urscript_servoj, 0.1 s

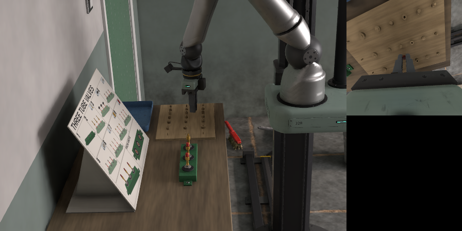R joints 75 32 -32 131 39 26 -35, -47 -366 46, 0 -1 -100, -97 25 0, 8. Torso joints 521. Base. Camera 1824 -294 893, -90 -7 -42, -5 100 -6
servoj([1.3147, 0.5501, -0.5578, 2.2910, 0.6805, 0.4570, -0.6109])
rq_move(236)
set_torso([0.521])
set_base([0.000, 0.000, 0.0000])

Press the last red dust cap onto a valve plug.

servoj([1.1529, 0.5178, -0.5937, 2.3084, 0.6528, 0.4753, -0.4612])
rq_move(255)
